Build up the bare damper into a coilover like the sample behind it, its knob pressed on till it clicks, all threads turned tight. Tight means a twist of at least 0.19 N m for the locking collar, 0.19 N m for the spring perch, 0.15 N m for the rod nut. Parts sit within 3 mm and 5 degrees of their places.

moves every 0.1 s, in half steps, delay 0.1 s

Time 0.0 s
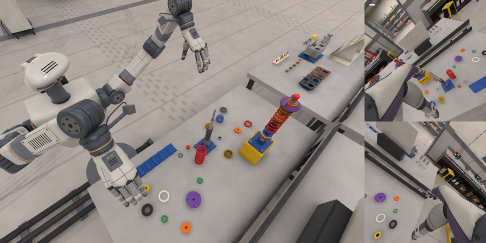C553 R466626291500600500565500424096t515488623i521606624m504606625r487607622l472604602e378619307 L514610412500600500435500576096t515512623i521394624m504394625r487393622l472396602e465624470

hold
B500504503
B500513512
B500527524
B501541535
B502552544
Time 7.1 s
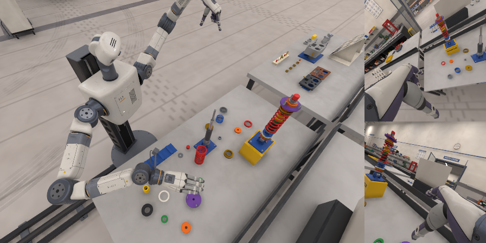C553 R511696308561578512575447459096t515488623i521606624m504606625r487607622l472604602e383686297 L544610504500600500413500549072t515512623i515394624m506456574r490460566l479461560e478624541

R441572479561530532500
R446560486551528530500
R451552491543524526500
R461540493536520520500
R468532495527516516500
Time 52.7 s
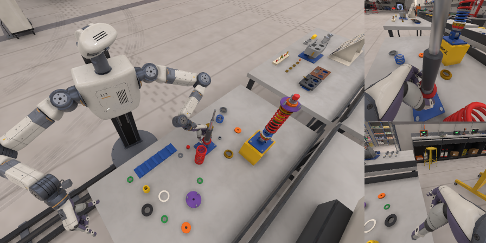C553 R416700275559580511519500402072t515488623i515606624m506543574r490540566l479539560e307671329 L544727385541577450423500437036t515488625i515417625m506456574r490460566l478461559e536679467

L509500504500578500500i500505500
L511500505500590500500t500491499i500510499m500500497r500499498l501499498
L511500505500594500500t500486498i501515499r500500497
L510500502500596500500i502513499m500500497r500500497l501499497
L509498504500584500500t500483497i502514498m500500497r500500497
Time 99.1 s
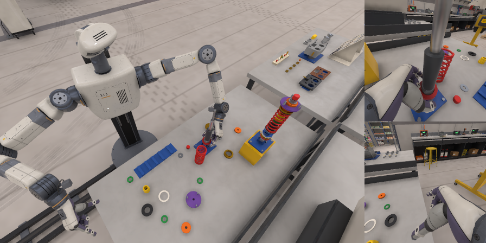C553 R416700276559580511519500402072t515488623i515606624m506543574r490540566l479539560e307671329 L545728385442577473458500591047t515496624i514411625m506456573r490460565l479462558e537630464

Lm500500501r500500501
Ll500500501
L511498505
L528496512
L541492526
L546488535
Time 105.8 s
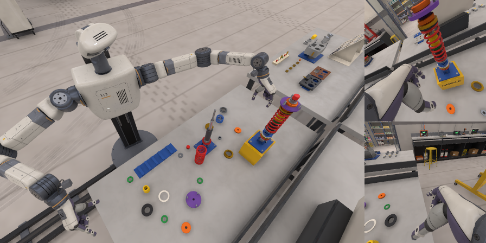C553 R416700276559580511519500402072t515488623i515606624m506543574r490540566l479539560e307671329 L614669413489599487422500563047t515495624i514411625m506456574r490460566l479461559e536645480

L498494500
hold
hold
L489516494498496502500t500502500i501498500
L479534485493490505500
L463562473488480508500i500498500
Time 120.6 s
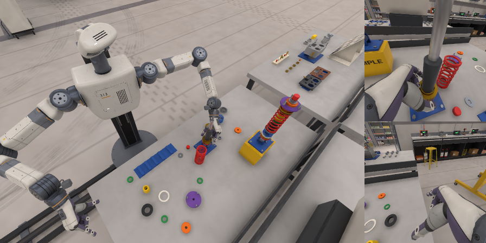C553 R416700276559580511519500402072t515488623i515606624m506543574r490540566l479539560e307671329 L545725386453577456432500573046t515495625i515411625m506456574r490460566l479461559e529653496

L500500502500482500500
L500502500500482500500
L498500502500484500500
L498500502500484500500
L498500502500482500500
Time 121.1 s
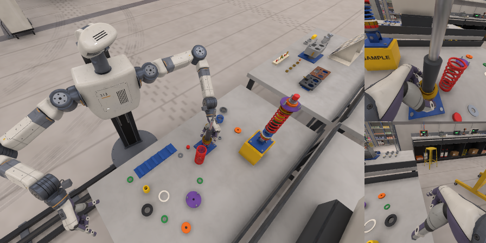C553 R416700276559580511519500402072t515488623i515606624m506543574r490540566l479539560e307671329 L545725386460577450422500563046t515495625i515411625m506456574r490460566l479461560e528651497

L498500500500482500500
L498500502500478500500
L498500502500470500500
L498500502500462500500
L498498502500458500500
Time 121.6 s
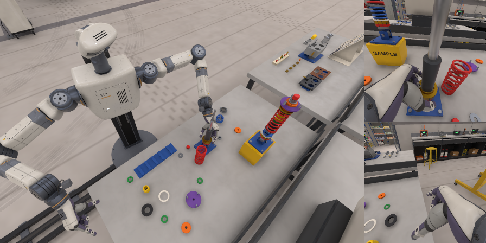C553 R416700276559580511519500402072t515488623i515606624m506543574r490540566l479539560e307671329 L545725386468577444413500550046t515495625i515411625m506456574r490460566l479461560e527652498

L496498501500458500500
L496500501500454500500t500496500i500505500
L494500499500438500500
L490500500500420500500i500505500
L488500499498420500500t500497500i500505500
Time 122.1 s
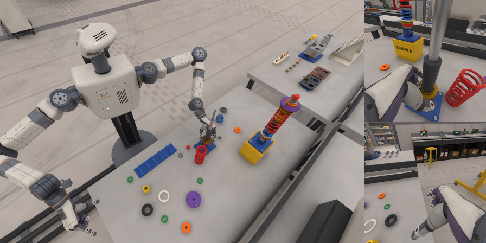C553 R416700276559580511519500402072t515488623i515606624m506543574r490540566l479539560e307671329 L545724386496577436400500505041t515492625i515416625m506456574r490460566l479461560e532657491

L490500498500432500500t500497500i500505500
L494502499500456500500t500497500i499500500
Lt500497500i500499500
L502502502502508500500i500505500
L506502501502534500500t500493499i501512499m500500498r500499498l501499498
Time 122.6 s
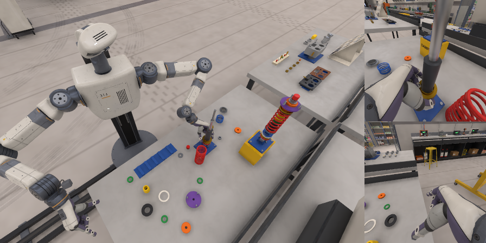C553 R416700276559580511519500402072t515488623i515606624m506543574r490540566l479539560e307671329 L544724386522576439406500466038t515489625i515417626m506456574r490460566l479461560e536662480

L510502502502560500500t500488499i501517498m500500497r500500497
L510502500500578500500t500487498m500500497r500500497l501500497
L508502502500582500500t500484498i502515498m500500497r500500497l500500497
L508502502500568500500m500500497r500500497
L506500499500554500500i501515498m500500497r500500497l500500498
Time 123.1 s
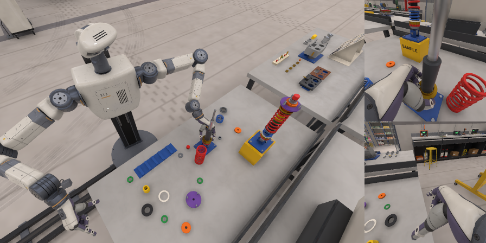C553 R416700276559580511519500402072t515488623i515606624m506543574r490540566l479539560e307671329 L545725386488577437402500519035t516488624i516420625m506456570r490460562l479461556e529654497

L504500499500544500500m500500497r500500497l501499498
L504502499500542500500
L504502499500540502500t498485498m500500497r500499497l500499498
L502502500500532502500
L502500500500524500500m500500497l500499498
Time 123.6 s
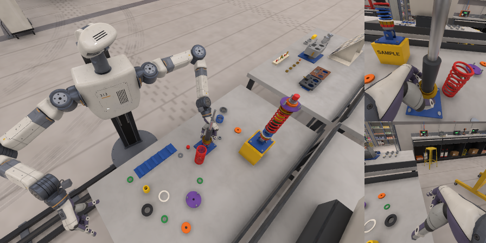C553 R416700276559580511519500402072t515488623i515606624m506543574r490540566l479539560e307671329 L545724386466577445415500552035t516488624i515420625m506456566r490459558l479459553e528651498

L502502500502518500500
L502502500500518500500t499486499m500499498r499499499l500499499
L502502500500516500500
L502502500500516500500
L502502500502516500500t498485498r500498499
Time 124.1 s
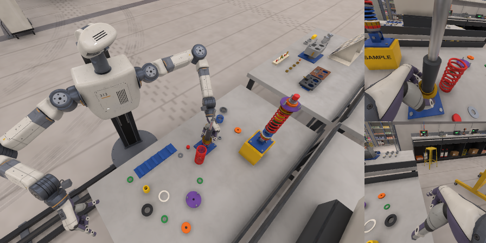C553 R416700276559580511519500402072t515488623i515606624m506543574r490540566l479539560e307671329 L545724386459577451424501565036t516488624i515420625m506455563r490458556l478458551e529651496

L502502500502518502500
L502502498500518502500
L502500498500518502500
L502500498500518500500
L500500500500518500500
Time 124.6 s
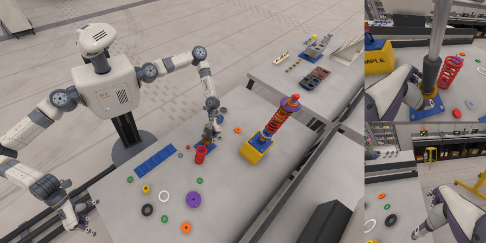C553 R416700276559580511519500402072t515488623i515606624m506543574r490540566l479539560e307671329 L545724385453577456432501574036t516489624i515420625m506455562r490457556l478458551e530653495

L500500498500520500500
L503502497502544502500
L504502493502576502500
L505500489500600502500t497485498i502515498
L503500486500610502500
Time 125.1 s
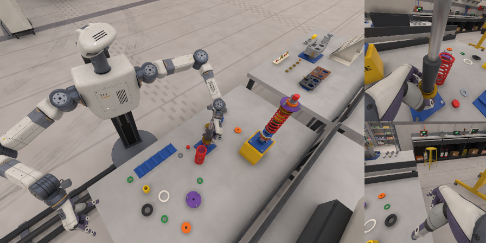C553 R416700276559580511519500402072t515488623i515606624m506543574r490540566l479539560e307671329 L545725385440577478465500594036t516488624i515420625m506455562r490457556l478458551e535661484

L501500486500614500500e536564346
L497500485500614500500e526550326
L495500487500612500500
L492500488502612500500t497487499i501514499
L492498490502600500500t498494500i500506500
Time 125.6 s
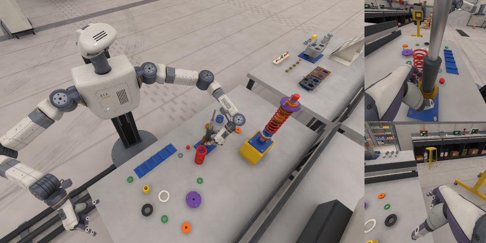C553 R416700276559580511519500402072t515488623i515606624m506543574r490540566l479539560e307672329 L545725385443577529545501589036t516488624i516420625m506455562r490457556l478458551e540671454

L493498492502578500500t500501500i500499500
L495498495502548502500t500502500i500497500
L498498500502524502500t500504500i500496500
Lt500506500i500493500m500501504r500501502l500501501
Lt499504500i499495500m500502507r500502506l501502505
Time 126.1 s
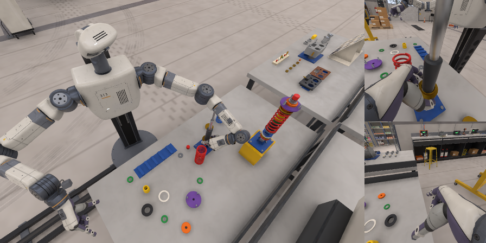C553 R416700276559580511519500402072t515488623i515606624m506543574r490540566l479539560e307672329 L545725384466577555586501552040t516491624i516417626m506455562r490457556l478458551e537673430

Lm500501508r500501504l500501503
L498500498m500500506r500503504l501501505
Lm500500505r500502504l500501504
L498500498m500500503
L498502498
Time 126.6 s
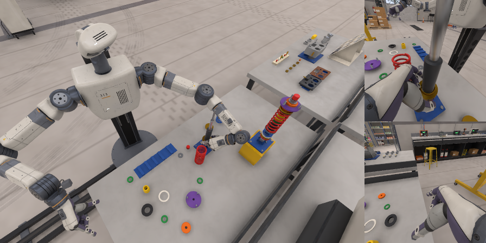C553 R416700276559580511519500402072t515488623i515606624m506543574r490540566l479539560e307672329 L545725384467576555586501551046t515495624i515412626m506457573r490460563l478461558e536673429

Lr500500502l501500501
L498500500
hold
Lr500499501
L502500500500494500500
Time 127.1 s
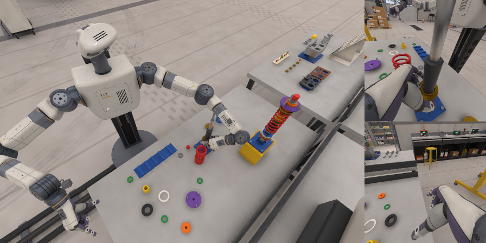C553 R416700276559580511519500402072t515488623i515606624m506543574r490540566l479539560e307672329 L544725384467576555586501551046t515495624i515412626m506457574r490460565l479461559e536673429

L503500503500476500500
L505502505500452498500e516494569
L507502508500422498500
L508500512500400500500
L507500514500388502500
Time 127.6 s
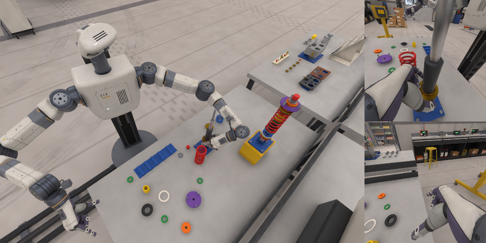C553 R416700275559580511519500402072t515488623i515606624m506543574r490540566l479539560e307672329 L545725384454577544569500573046t515495624i515412626m506457574r490460566l479461559e539673441

L505498513498388502500e490458678
L501498513498388500500
L499498514500388500500
L497500514500390500500
L495502513500400500500
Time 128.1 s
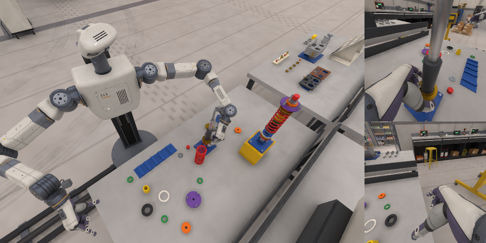C553 R416700276559580511519500402072t515488623i515606624m506543574r490540566l479539560e307672329 L545725385437577490484500599046t515495624i515412626m506457574r490460566l479461559e536663481

L494500509498430500500
L495500503498462500500
L500500500500480500500
L500502500500484500500
L500500502500484500500
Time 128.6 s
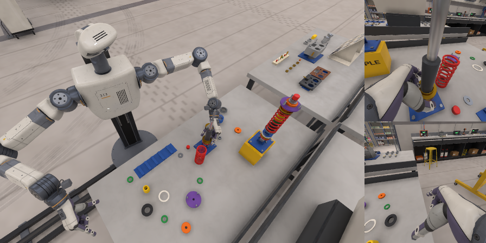C553 R416700276559580511519500402072t515488623i515606624m506543574r490540566l479539560e307672329 L545725385450577459436500577046t515495624i515412626m506457574r490460566l479461559e530654494

L498500502500484500500
L500500502500484500500
L500502502500484500500
L500500502500484500500
L498500502500486500500
